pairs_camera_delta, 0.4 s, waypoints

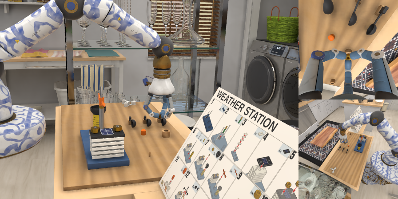R 42 65 1197, -2 96 27, 99 -3 16, 11, tips 0 -14 132, 12 6 132, -11 6 132. Base. Camera 1336, 3 -96 -27

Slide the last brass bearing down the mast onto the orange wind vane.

position x=-93 y=-85 z=-93 rotation rx=+0.0 ry=-5.0 rz=-0.8 grip=-11 thumb thumb_x=+0 thumb_y=+4 thumb_z=-2 index index_x=-7 index_y=-3 index_z=-4 middle middle_x=+6 middle_y=-3 middle_z=-3 | base forward=+0 left=+0 turn_left=+0.0
